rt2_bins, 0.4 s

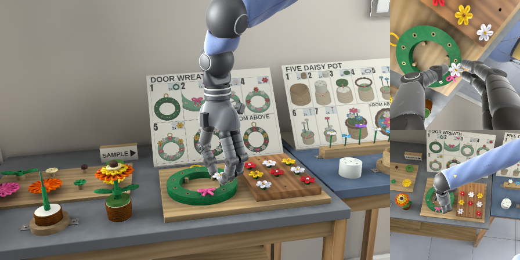R 588 208 87, -1 0 -100, -98 -21 1, 28, tips 0 -26 176, 15 23 178, -15 26 178. Camera -99 582 442, 87 -40 -30, -43 -90 -5

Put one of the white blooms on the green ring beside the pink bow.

0 130 122 124 128 128 131 233 128 128 128 128 128 128 128 128 128
